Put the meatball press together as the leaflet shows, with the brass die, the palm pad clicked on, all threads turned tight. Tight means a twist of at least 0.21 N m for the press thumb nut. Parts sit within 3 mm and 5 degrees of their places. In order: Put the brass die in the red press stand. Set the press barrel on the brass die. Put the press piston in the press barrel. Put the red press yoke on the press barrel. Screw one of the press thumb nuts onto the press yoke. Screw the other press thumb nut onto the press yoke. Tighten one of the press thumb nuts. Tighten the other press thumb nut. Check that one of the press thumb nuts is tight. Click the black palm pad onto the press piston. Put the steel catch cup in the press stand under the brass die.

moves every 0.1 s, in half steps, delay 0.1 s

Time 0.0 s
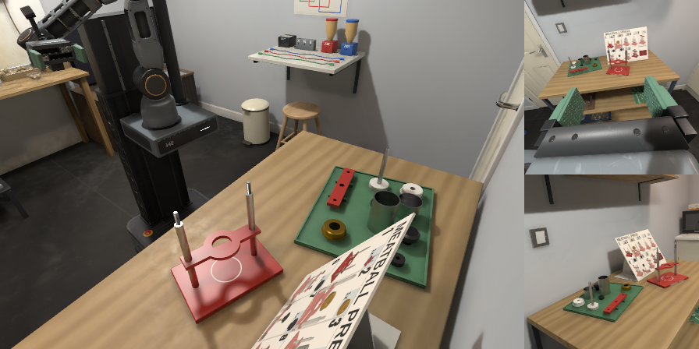C535 R366545459575507435435494424094e392507534

hold
B503500501
B512500503
B525500505
B536500508
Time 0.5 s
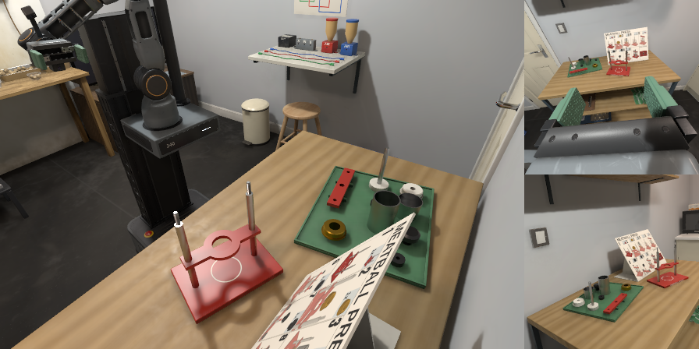C535 R368545457576507435435494424094e394507532

B546500510
B554501512
B559501513
B563501513
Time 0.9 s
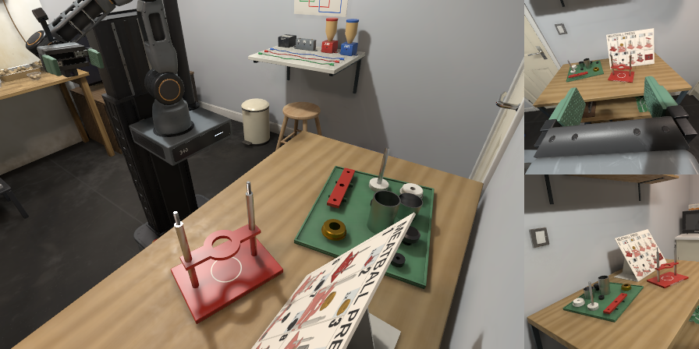C535 R387545441578507438438494422094e408507520

B563501512
B561501513
B557501511
B552500510
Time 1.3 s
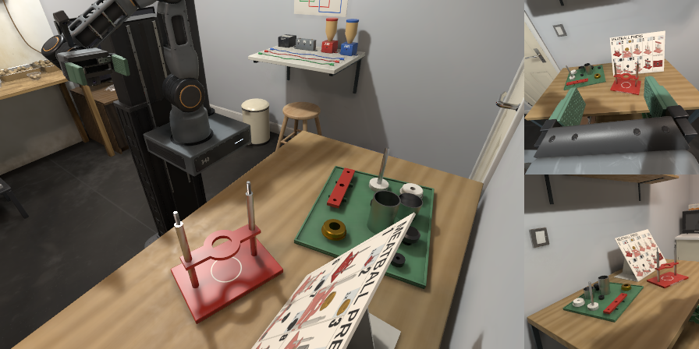C535 R412545423580507441441494419094e430507502

B543500508
B532500507
B520500505
hold
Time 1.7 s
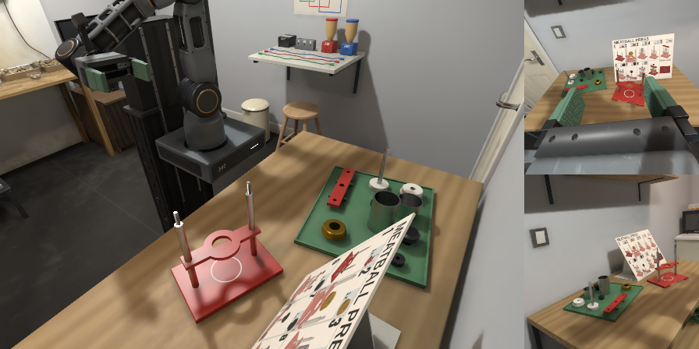C535 R427545412582507443443494418094e445507490

hold
hold
hold
hold
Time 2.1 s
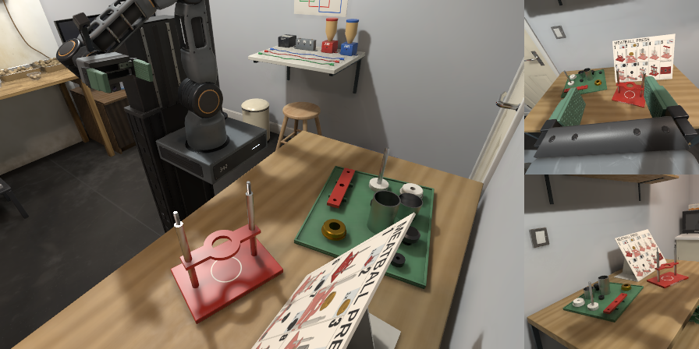C535 R428545412582507443443494418094e447507489

hold
hold
hold
R521510491504498501479
R545524480508496503500
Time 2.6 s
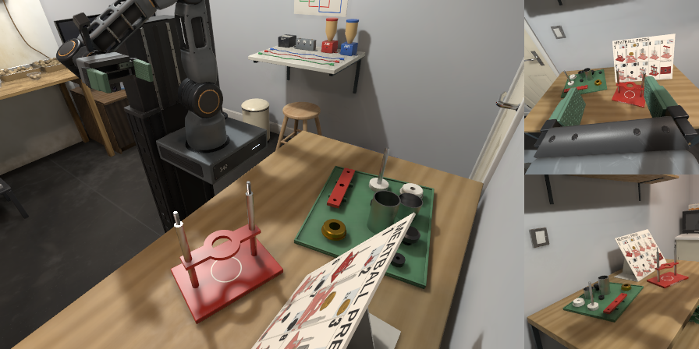C535 R428545412582507443443494418094e446507489

R568536473509492505500
R581544469511490508500
R587550468513490508500
R589552468515490510500
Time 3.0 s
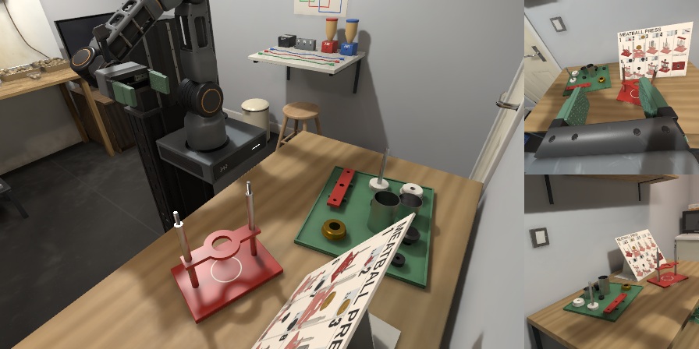C535 R441552407584514448448497415075e447507491

R588552466514488512500
R588554466514488514500
R590556466512488514500
R589554468512488516500
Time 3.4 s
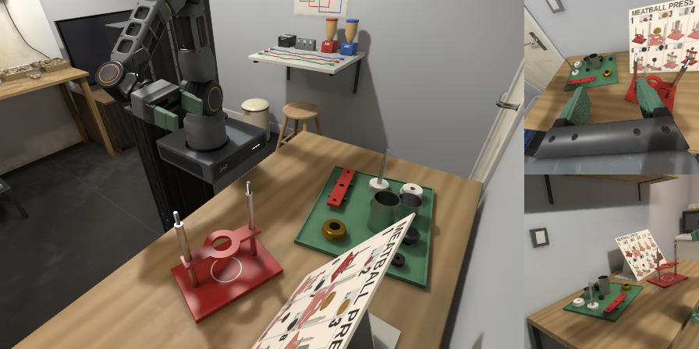C535 R461564399587527458456503410073e445507488

R589554470510488518500
R589554472508490517500
R591556472508490515500
R589556472506490515500
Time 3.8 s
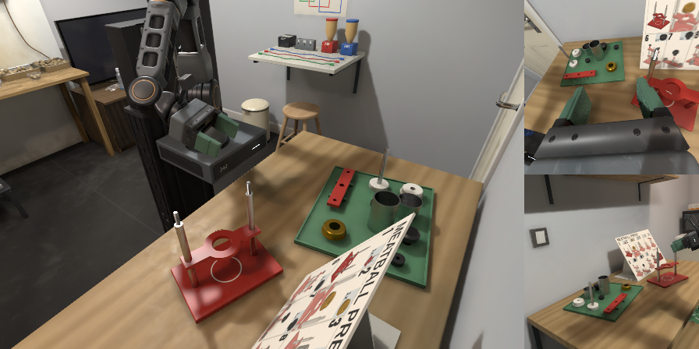C535 R481576393586540468464504407073e444507478

R587556472504490517500
R587558472504490517500
R587560470502490514500
R583562469500492512500
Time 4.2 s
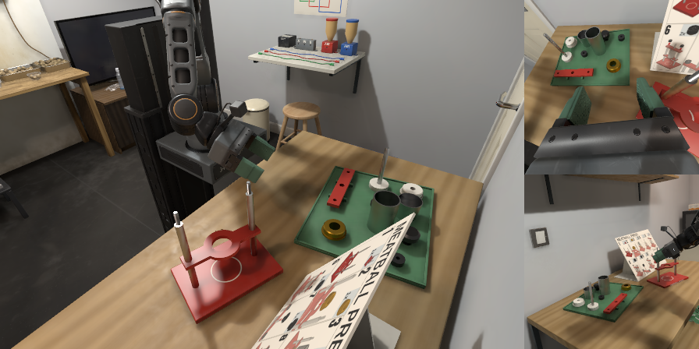C535 R501589388583552477471504404073e449510464

R581564469500492512500
R581566471500492512500
R578566477500494512500
R571562484499496510500
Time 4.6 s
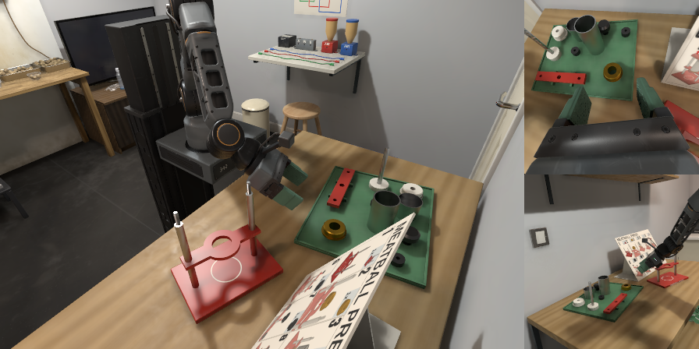C535 R519603381578560483477502403073e458518450

R556548492499496508500
R537534495499496504500
R519516497
hold
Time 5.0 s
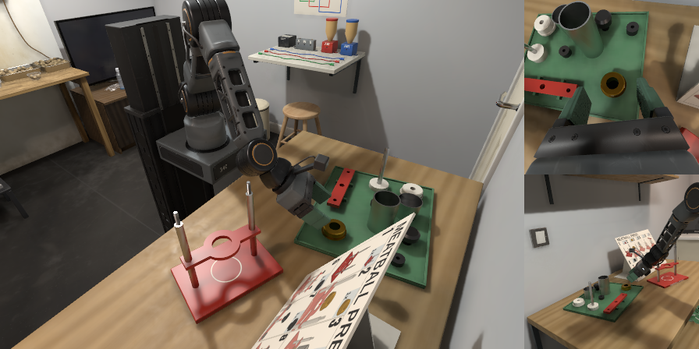C535 R532614379575564486481501402073e467525443

R500500500
hold
R500502500
R508514499500500502500
R518530499
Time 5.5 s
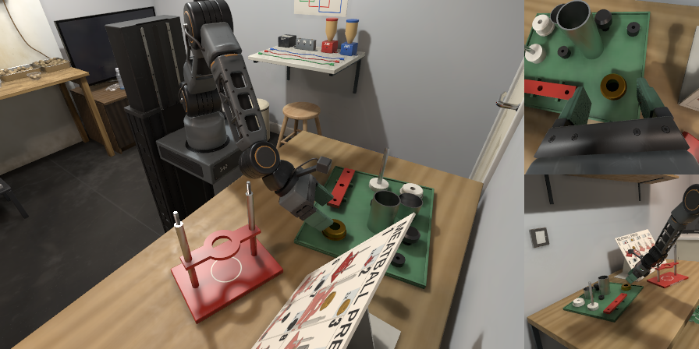C535 R533615379575564485481500402073e467525442

R527534496
R531532494
R527526496498502500500
R519516497
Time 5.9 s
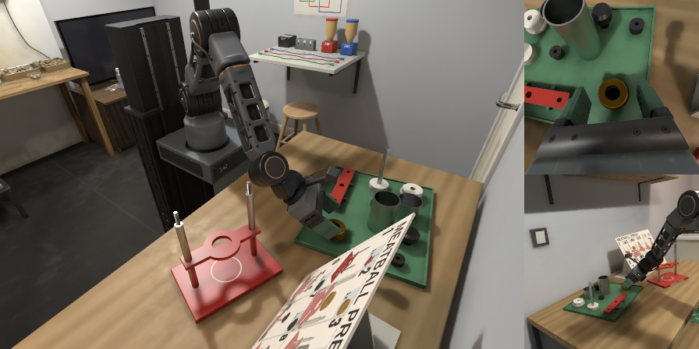C535 R538622379575565486481500402073e471530439

R510506499500500500500
R502502498
hold
R498500500500500500460
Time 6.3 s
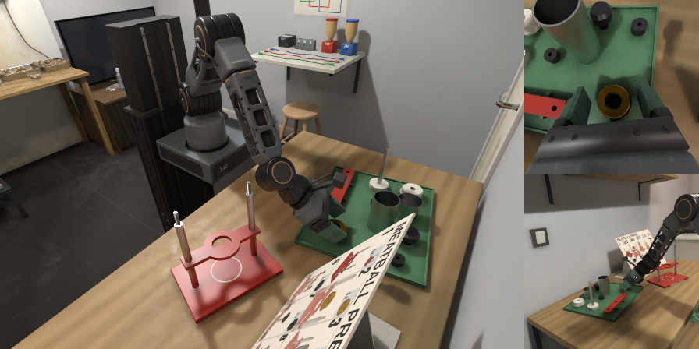C535 R541624378575565485480500402073e473532438

R500500500500500500460
R500500500500500500460
hold
R500500500500500500460
R500498500500500500460
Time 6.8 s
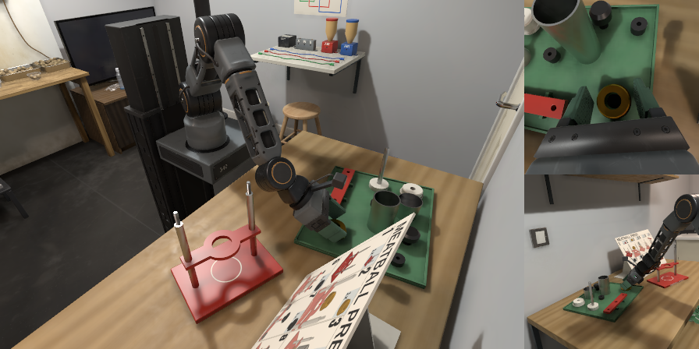C535 R541624378575565485480500402060e473532438

R500500500500500500460
R500500500500500500490
R500500500500500500490
R500500500500500500490
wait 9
R498478500
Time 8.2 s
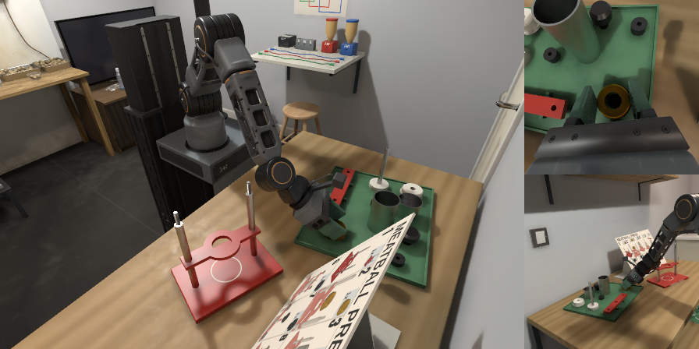C535 R541624378575565485481500402051e473532438

R492456503500502500500
R470444512500504500500
R446444523500506498500
R431452531500510498500
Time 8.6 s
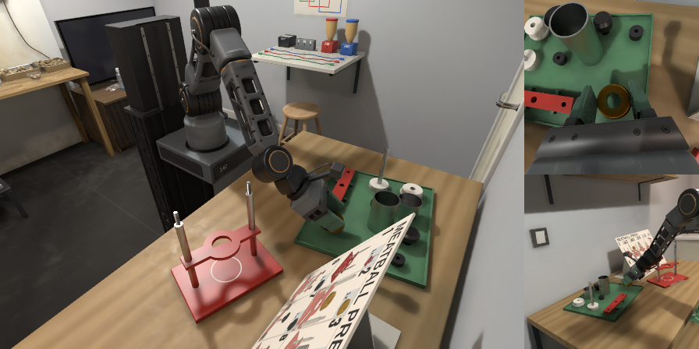C535 R538617379574565484479500402051e470527442

R422460535500512500500
R421460533500512500500
R417454527500514498500
R417446515500516498500
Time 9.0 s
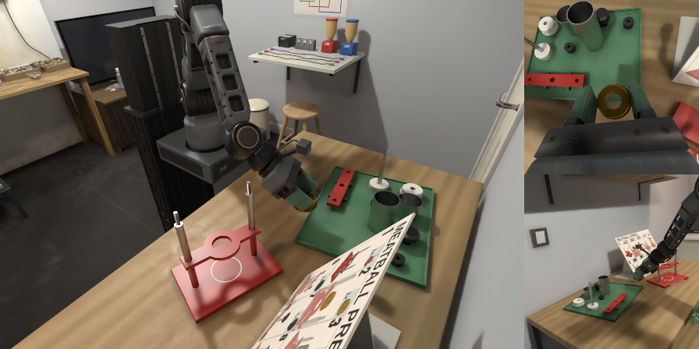C535 R521607386573564477470500404051e460516453

R421442505500518498500
R424440497500518500500
R424438491500520500500
R420440481500522500500
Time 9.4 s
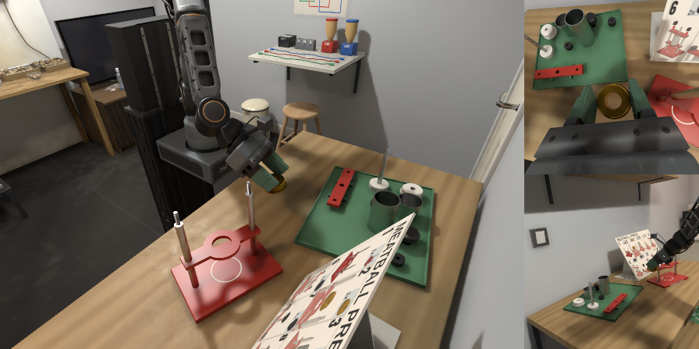C535 R503595387570563468458500409051e451510467

R419448472500522502500
R423462457500520502500
R426474441500520502500
R435490432502518500500
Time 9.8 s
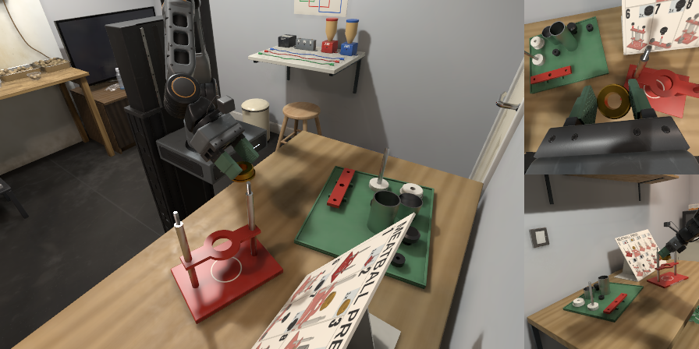C535 R486584381564564457444500417051e446508474

R445502432500516500500
R459506446500512500500
R473504466500508500500
R486500484
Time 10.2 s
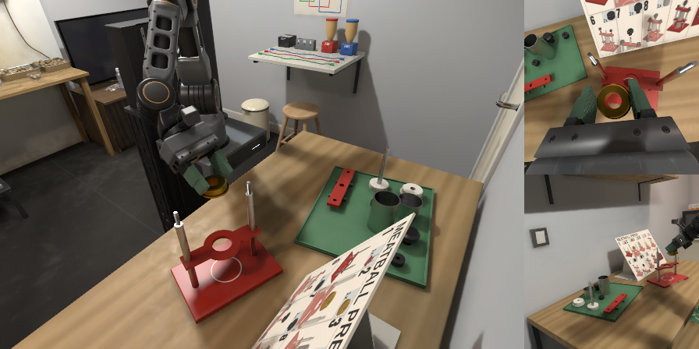C535 R475583367559564451435501424051e445510466

hold
hold
hold
R506516485
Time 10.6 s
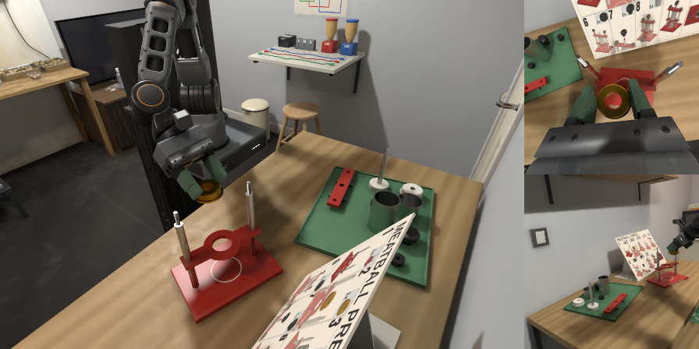C535 R473584365558564449434500425051e445510464

R512534469500500502500
R516550456
R519554452
R516552458
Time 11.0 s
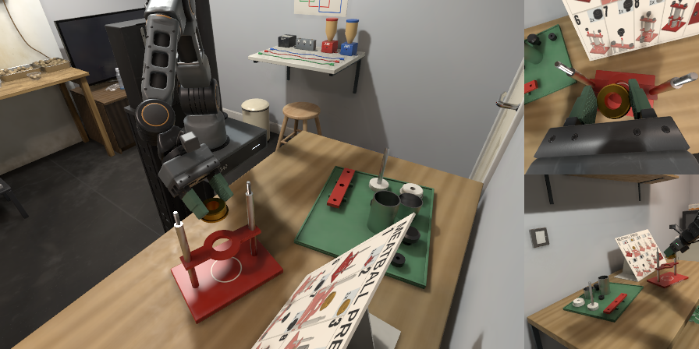C535 R476592358557565450434500425051e445513456

R515548466
R509534481
R501524494
R498518500
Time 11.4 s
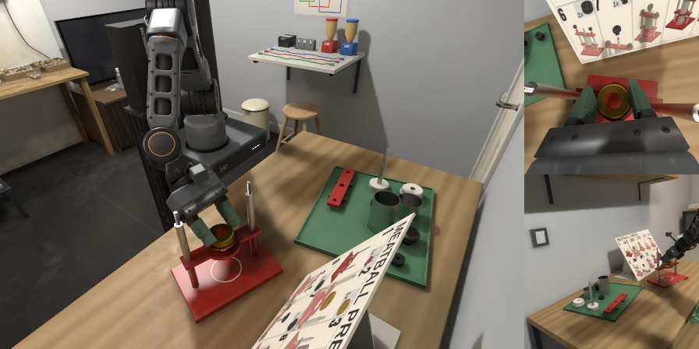C535 R479602351557565450434500425051e447519445

R500514502
R500508500
hold
hold
